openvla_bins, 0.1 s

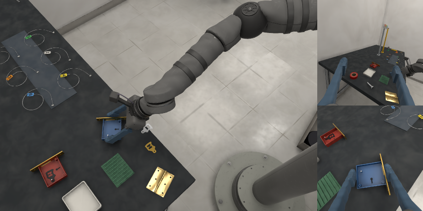R -162 75 846, -66 39 64, -4 -87 49, 78. L 68 296 436, -93 -28 23, 36 -81 46, 124. Camera 799, 0 -49 -87

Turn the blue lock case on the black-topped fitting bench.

129 128 128 128 133 138 153 128 128 128 128 128 128 255
